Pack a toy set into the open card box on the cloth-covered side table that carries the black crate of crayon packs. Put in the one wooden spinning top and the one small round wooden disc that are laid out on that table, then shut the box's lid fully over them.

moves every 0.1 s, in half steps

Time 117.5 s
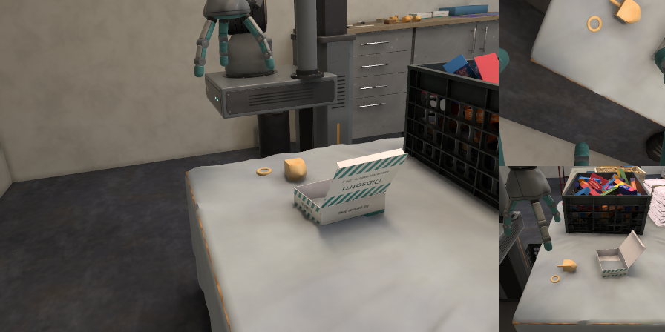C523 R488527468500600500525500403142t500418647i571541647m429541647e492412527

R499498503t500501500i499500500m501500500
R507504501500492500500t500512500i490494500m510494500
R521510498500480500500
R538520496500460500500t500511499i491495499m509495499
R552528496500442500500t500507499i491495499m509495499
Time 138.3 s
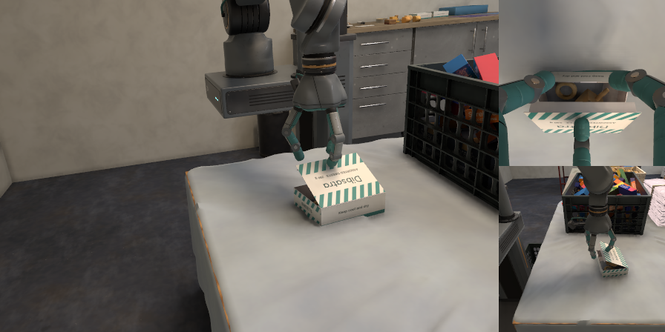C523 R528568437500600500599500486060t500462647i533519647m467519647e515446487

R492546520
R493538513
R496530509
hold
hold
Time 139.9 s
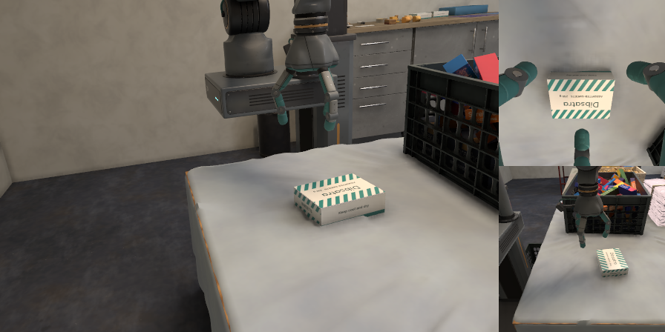C523 R526549444500600500599500486096t500444647i548528647m451528647e512433498

R494454519
hold
hold
R498496501
hold
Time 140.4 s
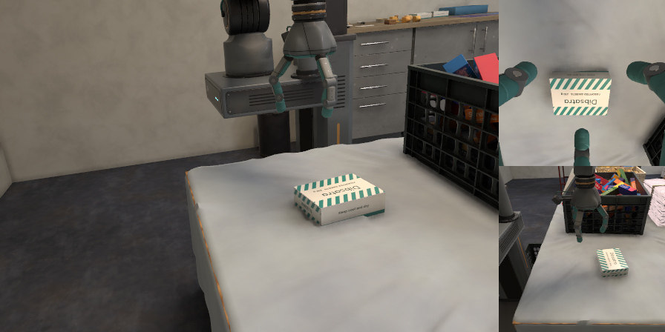C523 R526545445500600500599500486096t500444647i548528647m452528647e511429502

hold
hold
hold
hold
hold
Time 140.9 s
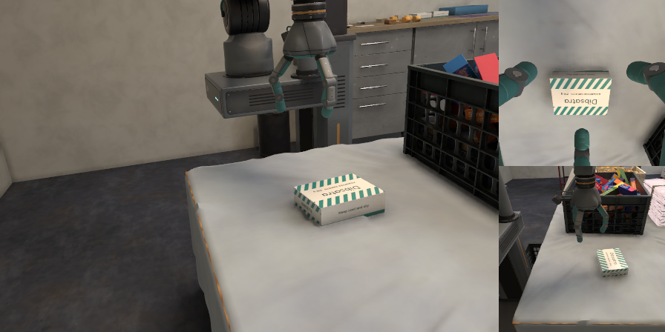C523 R526545445500600500599500486096t500444647i548528647m452528647e511429502

done
